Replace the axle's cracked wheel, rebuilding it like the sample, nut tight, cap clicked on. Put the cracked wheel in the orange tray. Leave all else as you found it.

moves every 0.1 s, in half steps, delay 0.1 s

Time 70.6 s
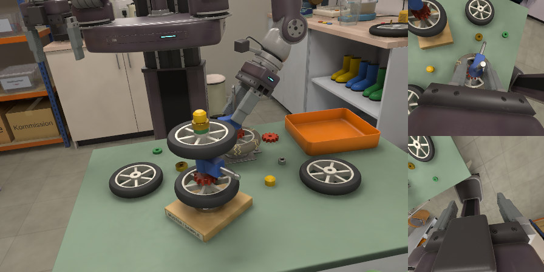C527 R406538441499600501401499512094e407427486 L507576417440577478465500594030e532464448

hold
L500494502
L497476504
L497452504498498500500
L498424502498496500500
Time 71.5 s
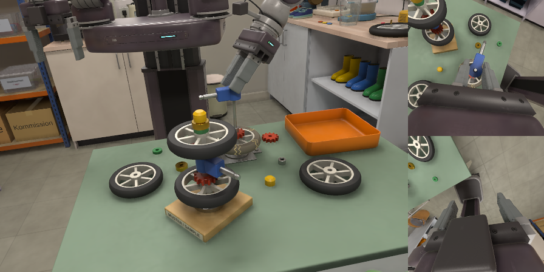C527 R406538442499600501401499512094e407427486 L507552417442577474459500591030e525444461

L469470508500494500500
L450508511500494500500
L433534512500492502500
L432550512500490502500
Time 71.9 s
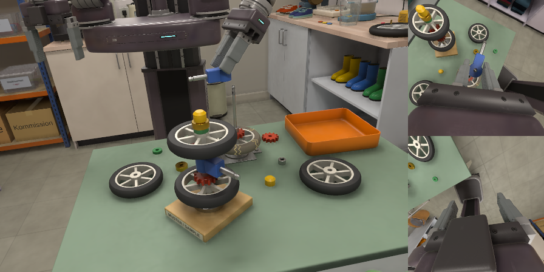C527 R406538442499600501401499512094e407427486 L499549419443577471454500589030e519442462

L433558514500488500500
L439564513500488500500
L446570512498490500500
L454576511498490500500
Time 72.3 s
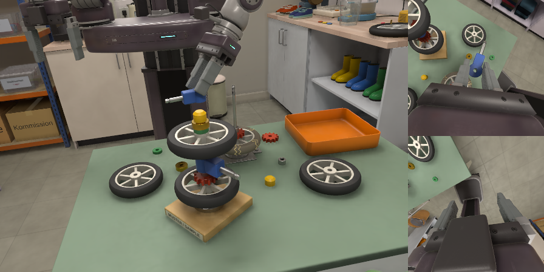C527 R406538441499600501401499512094e407427486 L485562421445577466447500585030e512452456

L462582509500490500500
L473586506500490500500
L481584505498490500500e483582465
Re500498498 L491572505498492500500
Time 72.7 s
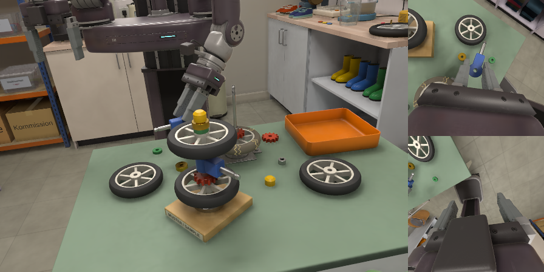C527 R406538441499600501401499512094e407428486 L477581422448577463441500581030e507469449

L499558504
L502542502
L500530502500498498500
L500516502
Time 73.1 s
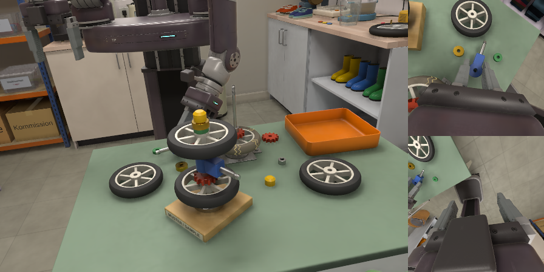C527 R406538441499600501401499512094e407427486 L477593422449577461439500579030e506479445

L500508502
L500504502
hold
hold
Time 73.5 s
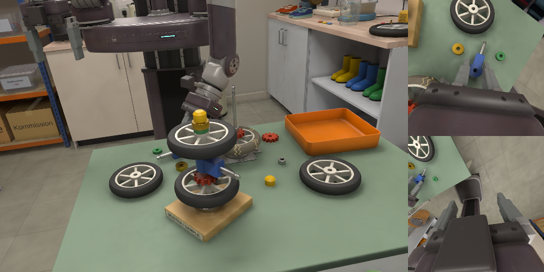C527 R406538441500600501401499512094e407427486 L476595423450577461439500579030e506481445

L500498502500500500510
L500496502
L500494502
L500492502
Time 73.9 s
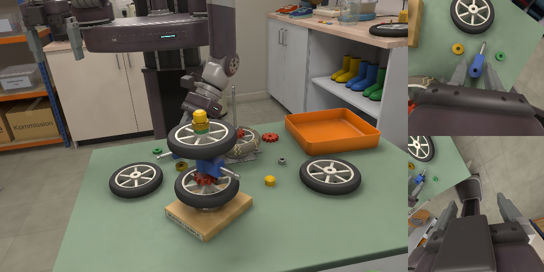C527 R406538441500600501401499512094e407427486 L476594423450577461439500579040e506480445

L500480502
L503466505
L514458512500494500500
L531456523500486502500
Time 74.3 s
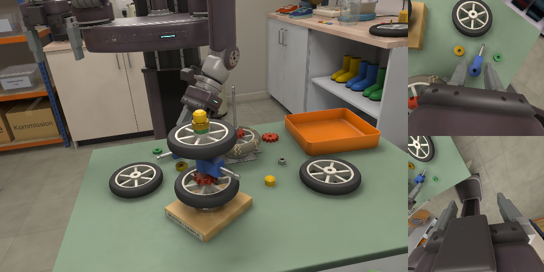C527 R406538441500600501401499512094e407427486 L478588424451577460437500578040e507474447

L553460536500478502500
L573466543500474500500
L585470541500470500500
L588472533500468500500
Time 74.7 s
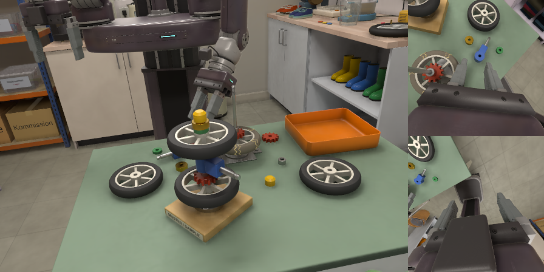C527 R406538442500600501401500512094e407427486 L492580432458577451424500565040e519466456

L586476517500470498500
L578480491500472498500
L557488458500472500500
L530496432500474500500
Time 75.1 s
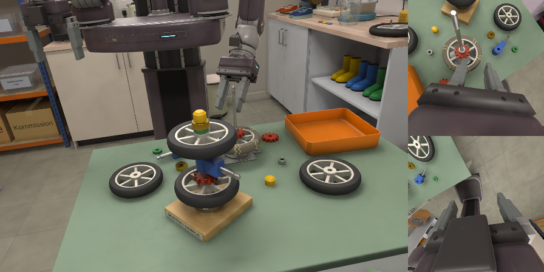C527 R406538442500600501401499512094e407427486 L508576430470576443412500547040e527462462

L507504424500476500500
L491510434500482498500
L492518460500490498500
L498520488
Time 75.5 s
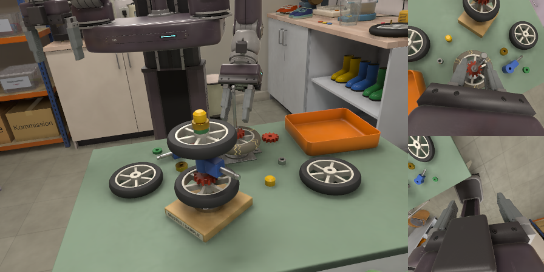C527 R406538441499600501401499512094e407427486 L509579416478577440406500535040e520465456

L500518500
L500512502
L500506502
hold
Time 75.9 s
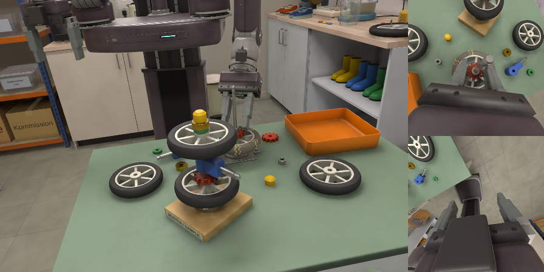C527 R406538441499600501401499512094e407427486 L509582416478577440406500535040e520468454

hold
hold
L500498502500500500470
hold
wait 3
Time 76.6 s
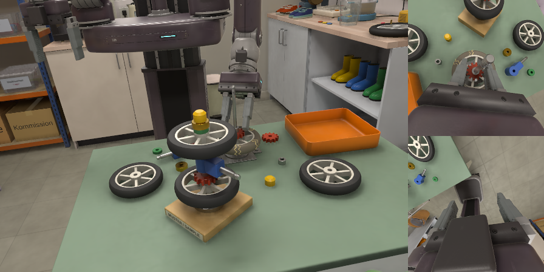C527 R406538441499600501401499512094e407427486 L509582416478577440406500535016e520468454

hold
hold
L500498502498500500494
L500490502
L500476502
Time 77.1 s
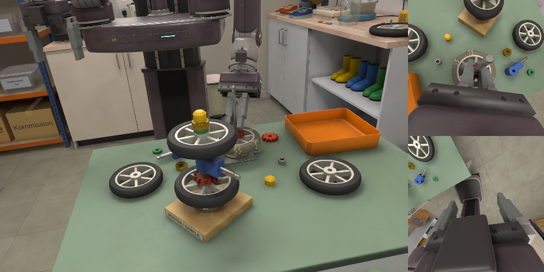C527 R406538441499600501401499512094e407427486 L509581416478577440406501535016e520468455

L500454502500502500500
L499432504500508500500
L498418502500514500500
L498414502500518500500
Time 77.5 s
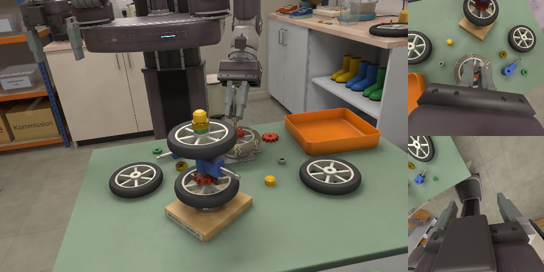C527 R406538441499600501401499512094e407427486 L509570416476577441408501538016e519455461

L497416504500520502500
L497416504500522502500
L506430503500520500500
L520448501500518500500
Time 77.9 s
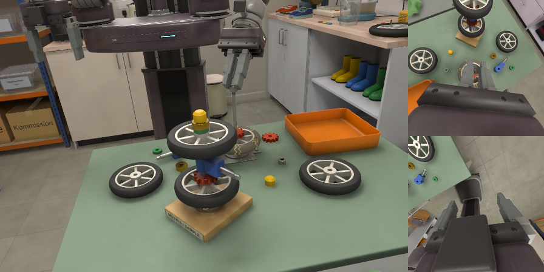C527 R406538441500600501401499512094e407427486 L509551416467577445415501553016e518441469

L540476500502520500500
L565506497502522500500
L575532499500524500500
L571554500500526500500
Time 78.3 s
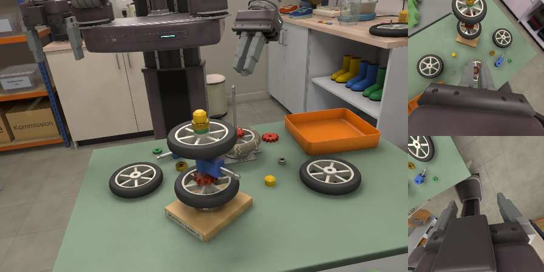C527 R406538442500600501401500512094e407427486 L519550416459577451423500564016e530443466

L559570500500526500500
L542580500500526498500
L528584500498526498500
L518588503498524498500
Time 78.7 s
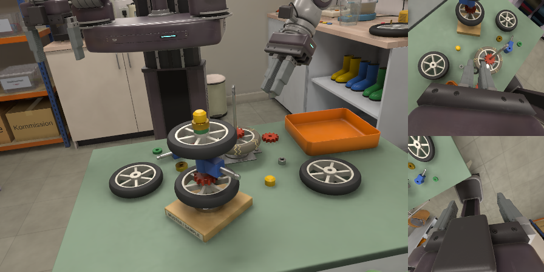C527 R406538441500600501401499512094e407427486 L531566416449576460438499578016e544459457

L512592504498522498500
L506592503500522498500
L502584502500518498500
L500570502498514498500
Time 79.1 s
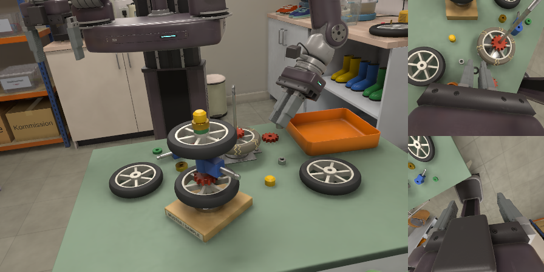C527 R406538441500600501401499512094e407427486 L533586416443576470453499588016e551479451

L498552502498510498500
L498534502
L498520502
L498512502
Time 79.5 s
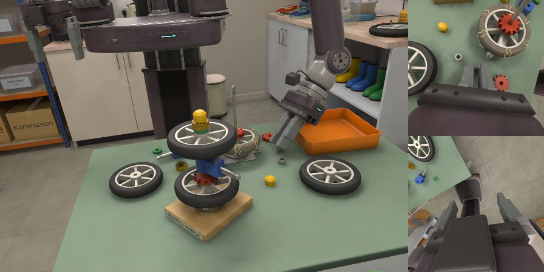C527 R406538441499600501401499512094e407427486 L534597416441576473458500591016e552487449

L498506502
hold
hold
L498498502500500500540
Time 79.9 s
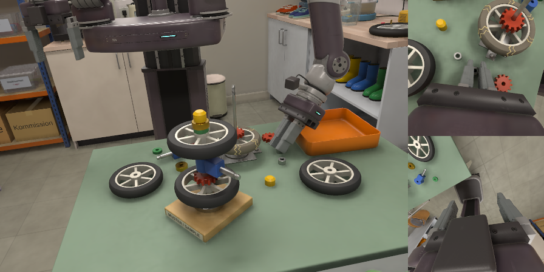C527 R406538442499600501401499512094e407427486 L533598416441576473458500591016e552488449

L498496502
L498494502
L498490502
L498480502
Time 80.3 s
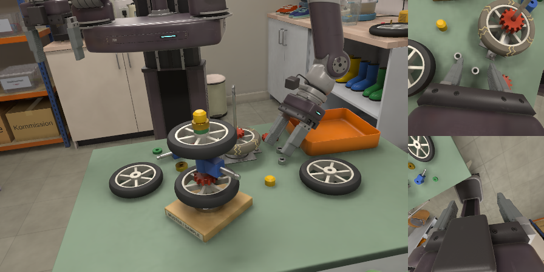C527 R406538441499600501401499512094e407427486 L533597416441576473458500591056e552487449

L498468502500496500500
L497450504500486500500
L493436505500474500500
L483436508500466500500
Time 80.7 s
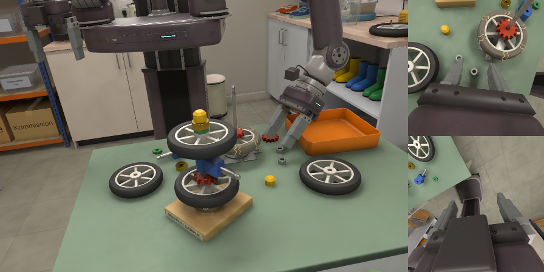C527 R406538441499600501401499512094e407427486 L533589416444577468451500587056e550477452

L472444512500462500500
L461458517500462502500
L453470517500464502500
L447480515500464500500
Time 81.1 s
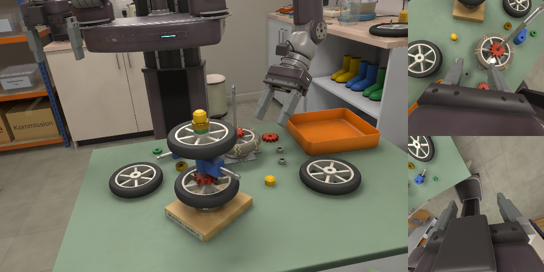C527 R406538441499600501401499512094e407427486 L525578419457577453426500568056e542465457

L444488510500464500500
L443498502498464502500
L443506492498464502500
L454516481500468500500
